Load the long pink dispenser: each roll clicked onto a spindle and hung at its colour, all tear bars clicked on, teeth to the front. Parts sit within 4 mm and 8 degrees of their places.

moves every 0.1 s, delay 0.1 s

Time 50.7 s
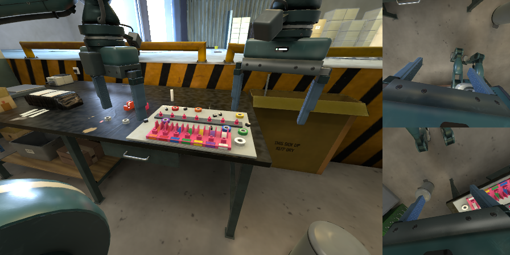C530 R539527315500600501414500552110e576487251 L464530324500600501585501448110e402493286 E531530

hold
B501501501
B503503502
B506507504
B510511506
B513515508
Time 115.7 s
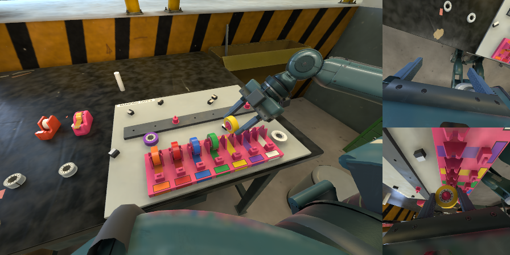C545 R532573328436576487538516409051e624535287 L400524257499600500593501537110e393487184 E478545

R500503497487506502500
R500501499494503501500
R499501500498501500500
hold
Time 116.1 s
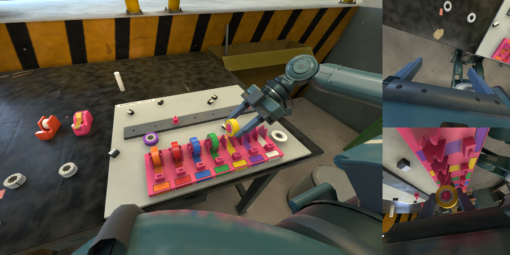C545 R532574327433572480530501405051e624535287 L400524257499600500593501537110e393487184 E478545

R500500500
R501501500
R500504500500500499500
R500508500
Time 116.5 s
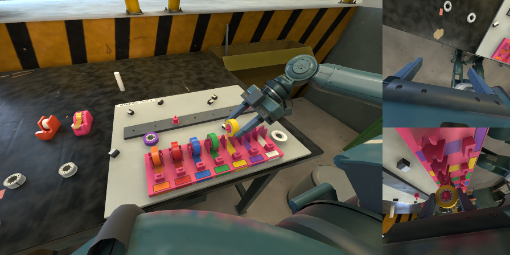C545 R532574327434572480530501405051e624535287 L400524257499600500593501537110e393487184 E478545

R500512500500500499500
R500514500
R500515500
R500514500
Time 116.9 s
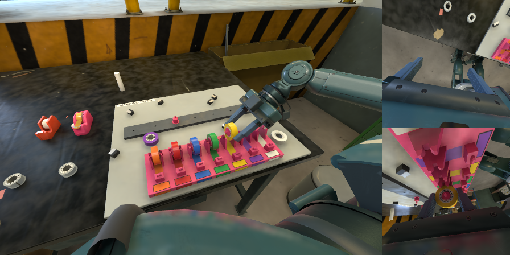C545 R532579327434573480530500405051e624535288 L400524257499600500593501537110e393487184 E478545

R500512500
R500509500
R500507500
R500504500
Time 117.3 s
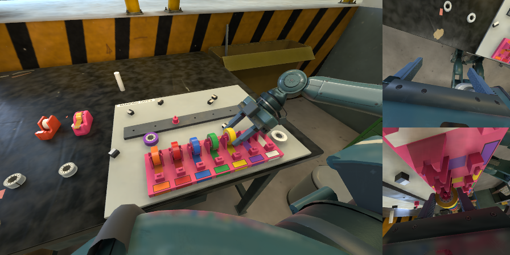C545 R532584327434573480530500405051e624536288 L400524257499600500593501537110e393487184 E478545

hold
hold
R500501500500500500516
hold
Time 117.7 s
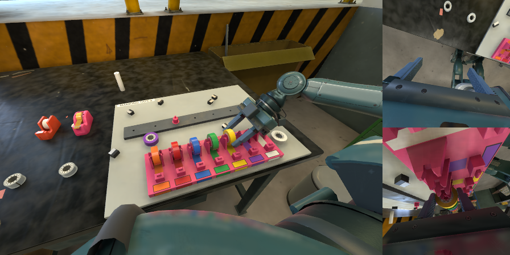C545 R532584327434573480530500405053e624536288 L400524257499600500593501537110e393487184 E478545

hold
hold
hold
hold
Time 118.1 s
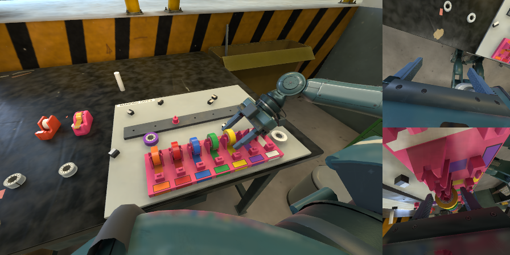C545 R532584327434573480530500405067e624536288 L400524257499600500593501537110e393487184 E478545

R500495500
R500488500
R498480501497502498500
R493474501490507494500
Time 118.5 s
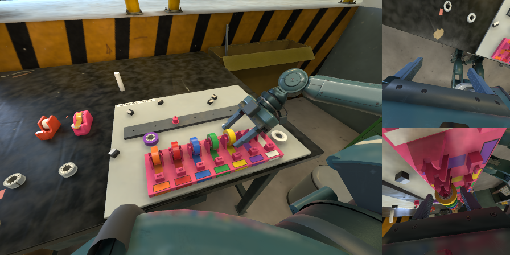C545 R532580327435573480529499404067e624536288 L400524257499600500593501537110e393487184 E478545

R484478502482513488500e485497527
R472489503475518482500e474494543 Le500498500
R461499504472521479500e462492552
R454504504473523477500
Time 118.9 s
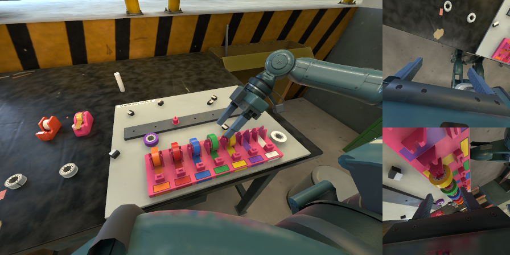C545 R521575328446578469502464407067e614534304 L400525257499600500593501537110e393488184 E478545

R449506504474523476500
R447508505476523476500
R446509505478522476500
R446510505480522475500e431492533
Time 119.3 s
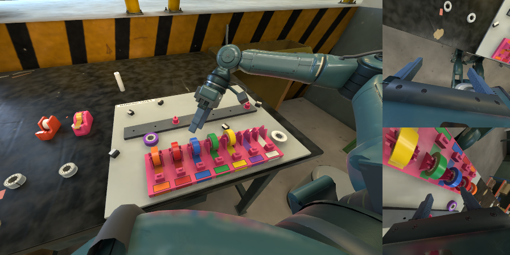C545 R499577330462581455458442431067e589531324 L400524257499600500593501537110e393487184 E478545

R446511505481523473500e427491526
R449511505482523472500e426495518
R453511504482522471500e426500510
R457510504483522469500
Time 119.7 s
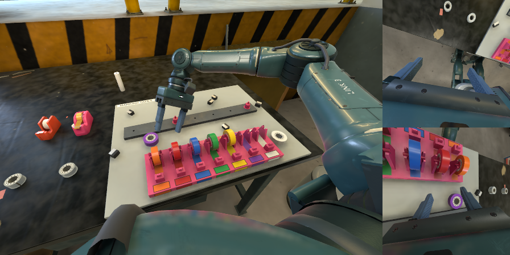C545 R478582331478579442418453466067e557529332 L400525257499600500593501537110e393487184 E478545

R464509504485522468500
R474508503488521469500
R485506502491517474500
R493503501494511482500
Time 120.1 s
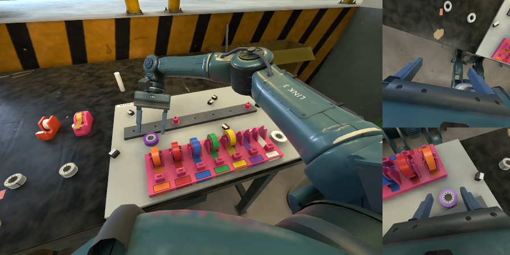C545 R466585333495572431400493501067e532533329 L400525257499600500593501537110e393487184 E478545

R498501501497506490500
R500501501499503496500
hold
hold
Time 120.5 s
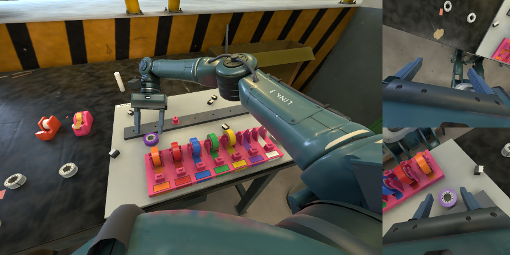C545 R466586333496571430400500505067e528535328 L400525257499600500593501537110e393487184 E478545

R501505498
R501511497
R501515497
R500515499500500500493
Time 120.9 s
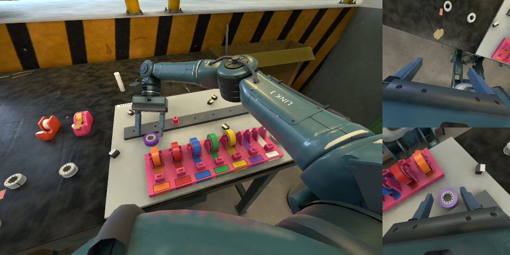C545 R466589332496571430400499505067e529536328 L400525257499600500593501537110e393488184 E478545

R500512500
R500508500
R500504500
hold
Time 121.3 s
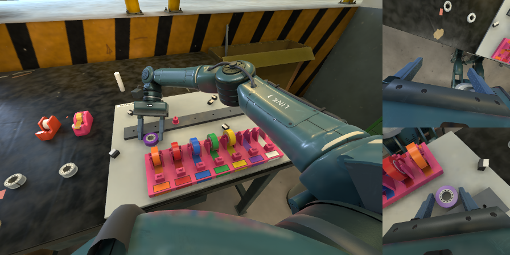C545 R466593332496571430400499505060e528539328 L400525257499600500593501537110e393488184 E478545

hold
R500500500500500500460
R500500500500500500460
R500501500500500500460
R500501500500500500490
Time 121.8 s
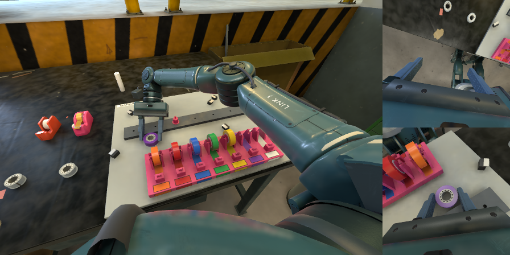C545 R466593332496571430400499505051e528539328 L400525257499600500593501537110e393487184 E478545

R500501500500500500490
R500501500500500500490
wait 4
R501498501502497502500
R501494501505493504500e502488502
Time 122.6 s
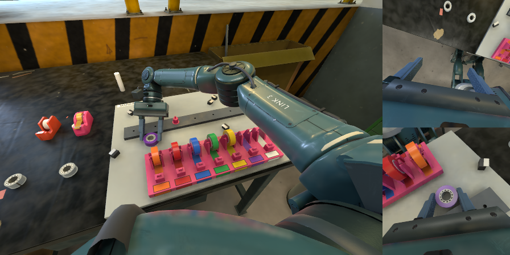C545 R466593332496571430400498504050e528538328 L400525257499600500593501537110e393488184 E478545

R503491504510485509500e505481502
R505490506515477513500
R508489510518470515500
R510489512519466514500
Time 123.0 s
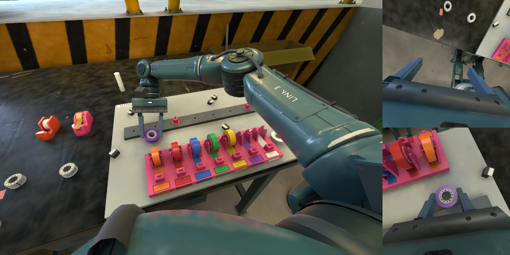C545 R468589334503584445405485472050e532530329 L400525257499600500593501537110e393488184 E478545

R512487514519463511500e510475500
R513486515518462509500e510475499
R514487516517461505500e509478498
R515487518516460503500e509480498
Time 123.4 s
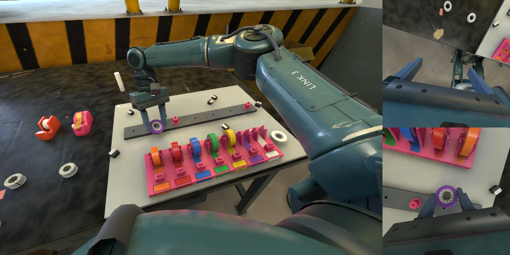C545 R474584340513596475438488423050e536520329 L400524257499600500593501537110e393487184 E478545

R515488518514460499500e507479496
R515489518513460497500
R514490517513460494500
R514492517512460491500
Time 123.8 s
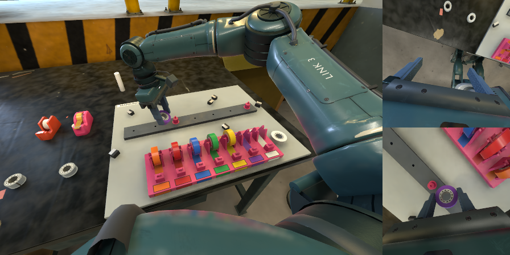C545 R480579348522597505490508401050e539513328 L400525257499600500593501537110e393487184 E478545

R513494516511460487500e501486495
R512496514510461484500e498487495
R510499512509463481500e495489495
R509502511508464479500e492492495
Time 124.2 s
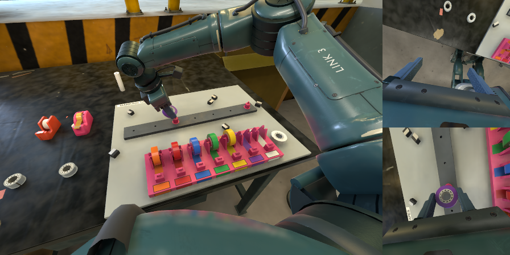C545 R485578354531588535548518414050e539508326 L400524257499600500593501537110e393487184 E478545

R506505508507467478500
R503506505506471478500
R502506503505480483500
R501505501503488489500
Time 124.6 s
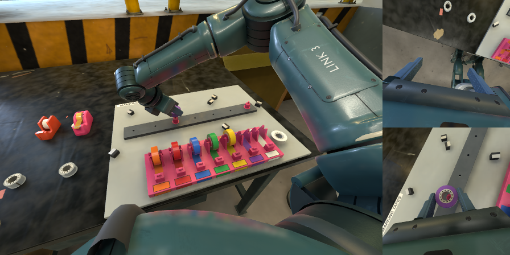C545 R487579357537573557581505442050e534506324 L400524257499600500593501537110e393487184 E478545

hold
R500501500
R500500500500500500500
hold
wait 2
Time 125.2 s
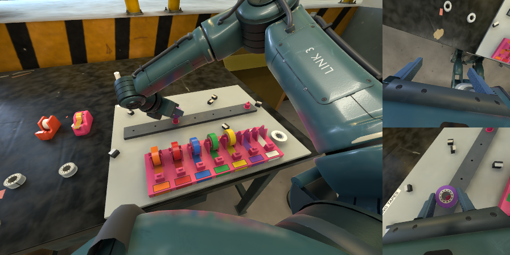C545 R487580357537571560584501446050e533506324 L400524257499600500593501537110e393487184 E478545

R501506500
R502511499
R501513499
R500511499
R500512500
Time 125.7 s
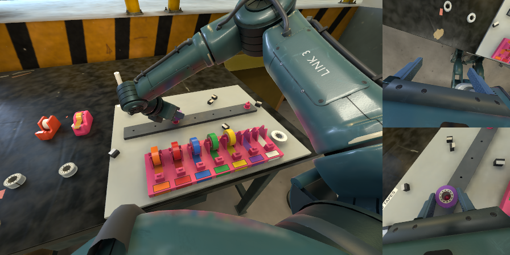C545 R487584356537571560584501446050e532509324 L400524257499600500593501537110e393487184 E478545

R500513500
R500515500
R500515500e494505500
R500516500e494506500
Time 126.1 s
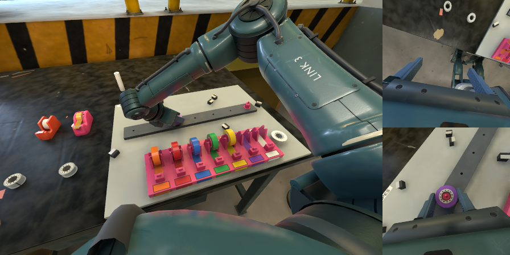C545 R487590357537571560584502446050e530512325 L400524257499600500593501537110e393487184 E478545

R500518499
R500519499
hold
hold
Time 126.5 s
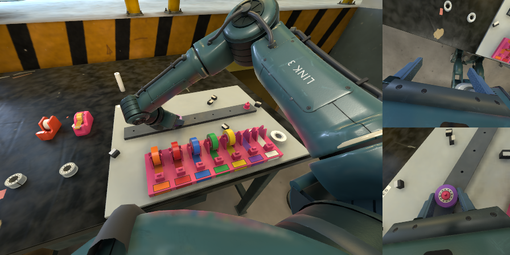C545 R487591357538569562584502446051e529513325 L400524257499600501593501537110e393488185 E478545

R501509500
R501502500
R501492500
R502482499498500502500
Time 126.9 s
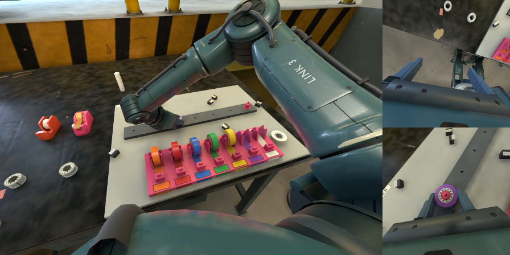C545 R487591356537570560584501446050e530511325 L400524257499600500593501537110e393487184 E478545

R506477497496502508500
R513480494493504515500
R526481490489506523500
R537480485486507528500e589490499
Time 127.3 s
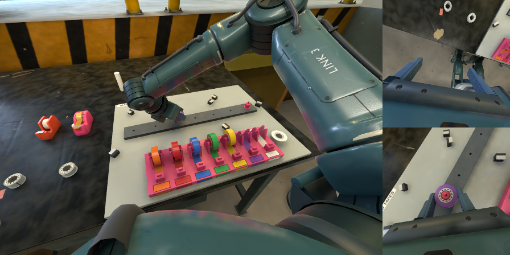C545 R491582355528580554582510443050e548506326 L400524257499600500593501537110e393487184 E478545

R545479480484508529500e601497489
R549480477483509527500
R552482476482509526500
R552484477481509525500
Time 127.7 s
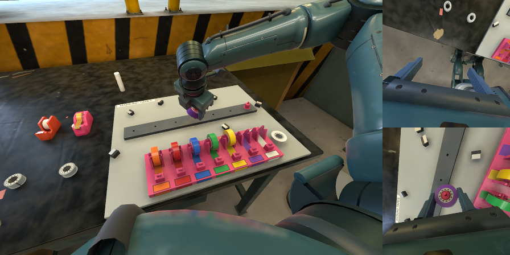C545 R510574346497595532567526430050e590509318 L400525257499600500593500537110e393488184 E478545

R553486477480509524500
R551490477479509523500
R549496477477510524500
R545502479475510524500
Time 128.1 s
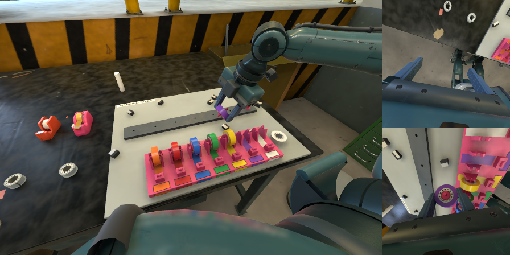C545 R531568337465593507547524415050e620528295 L400524257499600500593500537110e393488184 E478545

R534509484475508523500
R524514489476507520500
R513514494482505514500
R505511497489503509500
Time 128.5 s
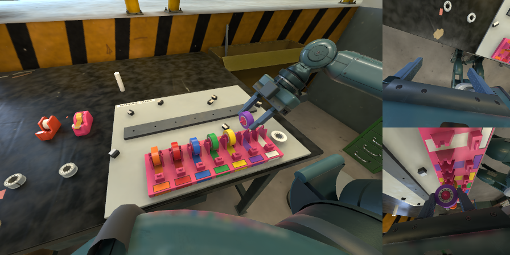C545 R544572331438576484532505405050e626539282 L400524257499600500593500537110e393487184 E478545

R501506499495501504500
hold
hold
R500500500500500500500
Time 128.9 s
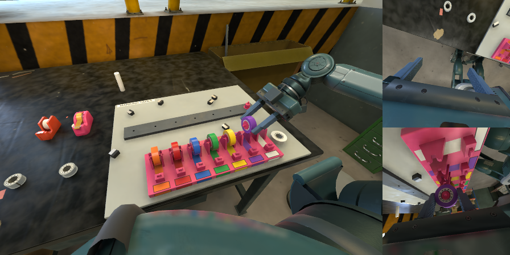C545 R545574331433571479530501405050e627539282 L400524257499600500593501537110e393487184 E478545

hold
R500503500
R500507500500501499500
R500511500
R500514500
R500515500
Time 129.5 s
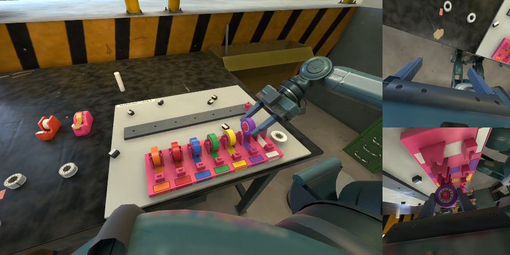C545 R545578331433572480529500404050e627539281 L400524257499600500593501537110e393487184 E478545

R500514500
R500512500
R500510500
R500506500
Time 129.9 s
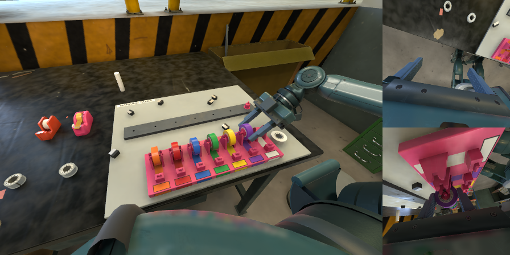C545 R545584331433572480529500404050e626539282 L400524257499600500593501537110e393487184 E478545

R500504500
hold
hold
R500501500500500500517
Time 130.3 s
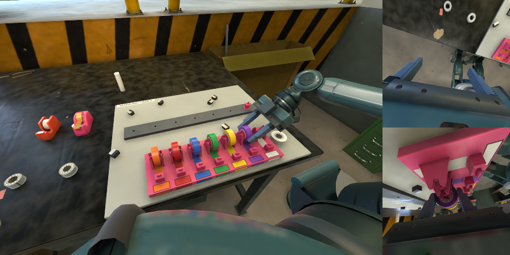C545 R545584331433572480529500404050e626539282 L400525257499600500593501537110e393487184 E478545

hold
hold
hold
R500498500
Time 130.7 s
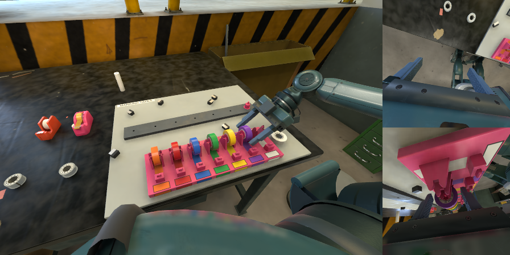C545 R545585331433572480529500404067e626539282 L400524257499600500593501537110e393487184 E478545

R500493500498502499500
R501485500494505497500
R505478501485513494500
R509474502477521491500
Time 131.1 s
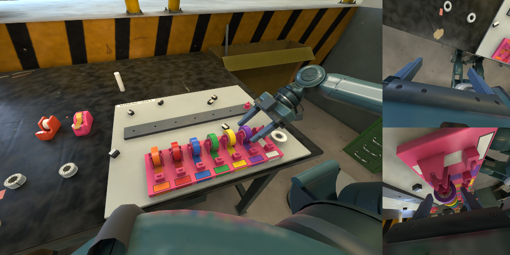C545 R546579331435573478520489403067e626538282 L400525257499600500593501537110e393487184 E478545

R514475502471526488500
R518479502468529486500
R522485503466530485500
R524491504467530484500
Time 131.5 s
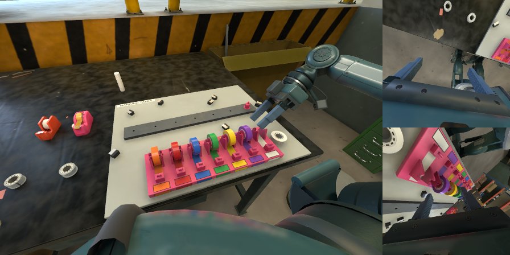C545 R553570332439573471477448418067e626537284 L400525257499600500593501537110e393487184 E478545

R525496504468530483500
R527500503468531482500
R527505503469531481500
R526509503470530480500
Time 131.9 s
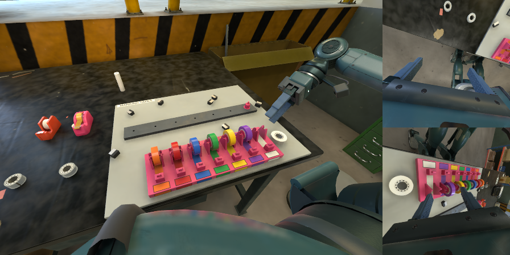C545 R564570333442573464435432467067e625536285 L400524257499600500593501537110e393487184 E478545

R525513503470529479500
R524516503470530479500
R521519502470530478500
R517521501472529477500
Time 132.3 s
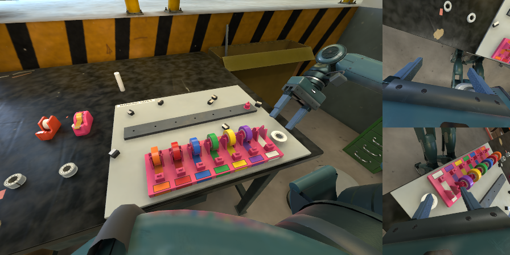C545 R574576335447572455415454527067e624536287 L400524257499600500593501537110e393487184 E478545

R512522501474527477500
R509521500477525479500
R505516500483518485500
R503511500489511490500
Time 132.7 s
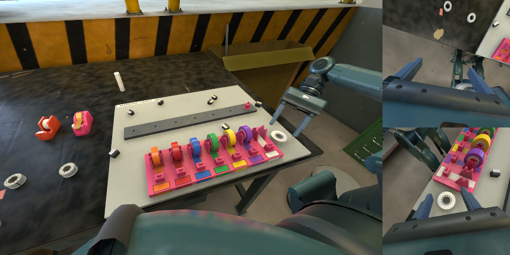C545 R578585335451571449424493564067e623535290 L400524257499600500593501537110e393487184 E478545

R501505500495505495500
hold
hold
hold
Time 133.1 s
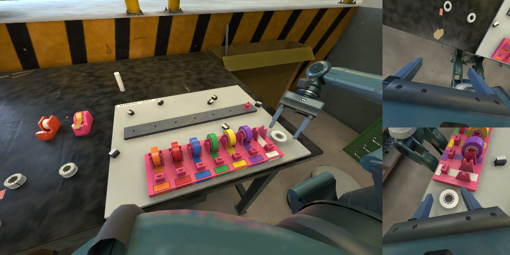C545 R578586335452570448427500568067e622535291 L400524257499600500593501537110e393487184 E478545

R499506501501500500500
R499512501
R499515501
R500515500501500500493
R500512500
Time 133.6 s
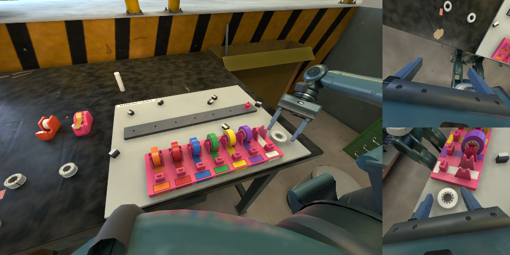C545 R578590335452571449427499568067e622536292 L400524257499600500593501537110e393487184 E478545

R500508500500500500500
R500504500
hold
R500500500
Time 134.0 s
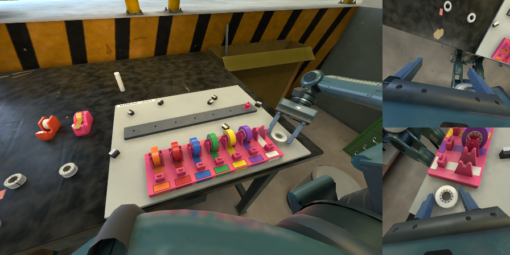C545 R578594335452571449427499568060e622536292 L400525257499600500593501537110e393487184 E478545

R500500500500500500460
R500500501500500500460
R500500500500500500460
R500500500500500500460
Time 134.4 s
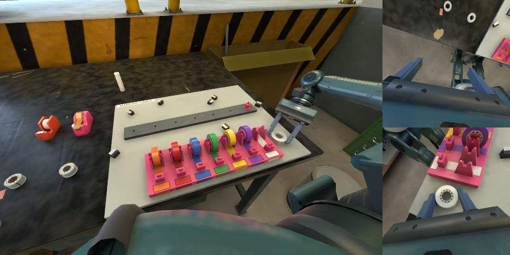C545 R578594335452571449427499568051e622536293 L400524257499600500593501537110e393487184 E478545

R500500500500500500490
R500500500500500500490
R500500500500500500490
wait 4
R500497501503497500500
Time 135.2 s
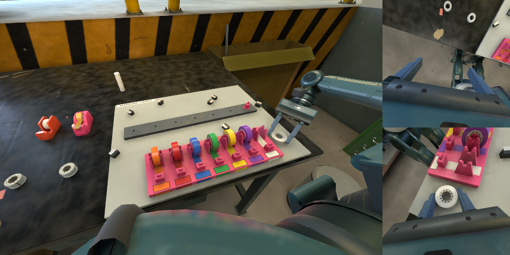C545 R578594335452571449427499568051e622536293 L400525257499600500593501537110e393487184 E478545

R499494502507493500500
R498493506514485500500
R496493511520477500500
R494493518523470500500
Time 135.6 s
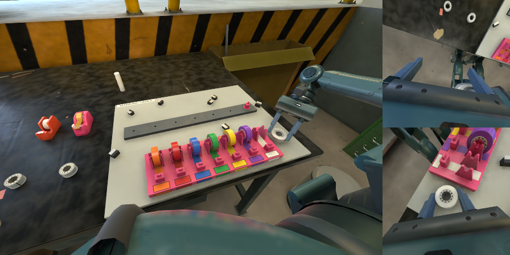C545 R577591338461580454415488551051e622535292 L400524257499600500593501537110e393487184 E478545

R493493522523465498500
R492492526522463496500
R491492528520462495500
R490492531517461494500e482490524
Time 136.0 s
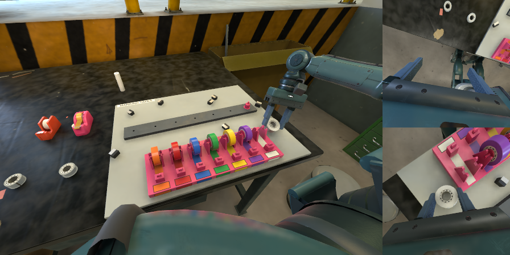C545 R573587350489595471402486489051e617533299 L400524257499600500593501537110e393487184 E478545

R490492532514461492500e480488525
R490491533511460490500
R490493532508460489500
R490493531506460487500
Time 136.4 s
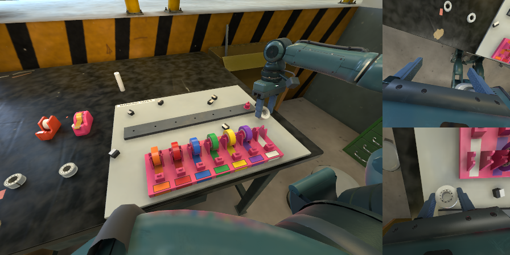C545 R570584362513598485419502441051e608529310 L400524257499600500593501537110e393487184 E478545

R491493530503460485500
R491494528500461483500e472490521
R491495526498461482500e472489519
R493496522495462480500
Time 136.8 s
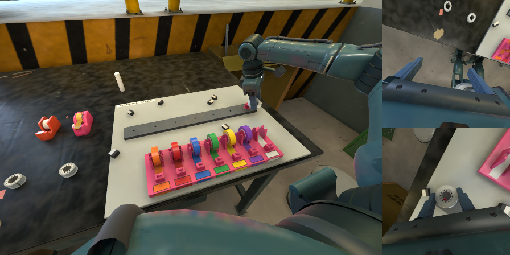C545 R566582373540592502466517407051e596525319 L400525257499600500593501537110e393487184 E478545

R495497519493463479500
R496499514491467478500
R498500509490472479500
R499500504492479484500
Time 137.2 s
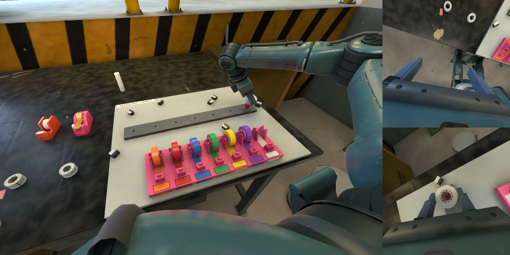C545 R564581380562576517518508402051e587524324 L400525257499600500593501537110e393487184 E478545

R500500501495487490500
R500500500498494495500
hold
hold
